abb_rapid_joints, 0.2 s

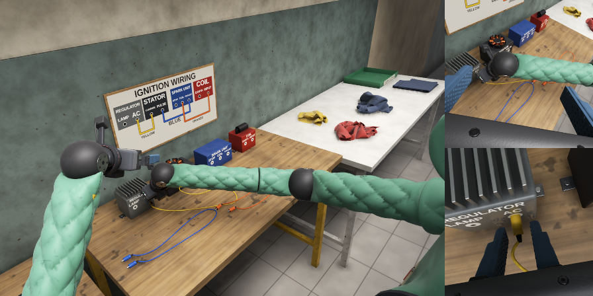R joints 69 3 -68 61 -144 70 45, 1040 159 72, 58 10 -81, 18 -98 0, 29. L joints 51 51 -19 118 -98 71 -1, 758 269 436, 60 -66 -46, -75 -66 -3, 110. Torso joints 676. Camera 35 482 830, 73 -50 -47, -59 -80 -6
T_ROB_R: MoveAbsJ [69.0,3.1,-68.0,60.9,-143.8,69.5,45.0], vmax, fine, tool0;
T_ROB_R: g_MoveTo 28.7;
T_ROB_L: MoveAbsJ [50.8,50.9,-18.9,118.2,-97.9,71.1,-1.3], vmax, fine, tool0;
T_ROB_L: g_MoveTo 110.0;
Set_torso [675.8];

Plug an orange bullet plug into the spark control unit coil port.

T_ROB_R: MoveAbsJ [68.7,6.7,-67.6,67.2,-141.4,70.7,42.3], vmax, fine, tool0;
